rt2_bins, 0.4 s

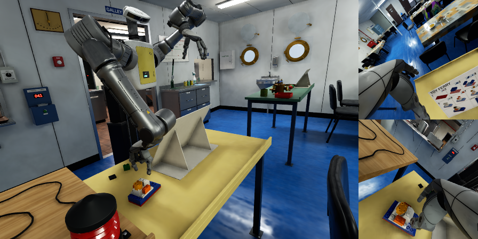R 324 -523 113, -3 1 -100, -98 22 3, 30, tips 13 19 134, 16 83 135, 7 47 80, -11 43 71. L 432 -42 542, -9 5 -99, -97 21 10, 104, tips 9 10 133, 25 -112 135, 6 -113 135, -11 -113 131. Base. Camera 683 -1054 477, -32 91 -27, 95 31 -8

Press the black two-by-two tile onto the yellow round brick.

0 128 128 133 128 127 128 182 128 128 128 128 128 128 128 128 128 128 128 128 128 128 128 128 128 128 0 128 128 128 128 128 128 128 128 128 128 128 128 128 128 128
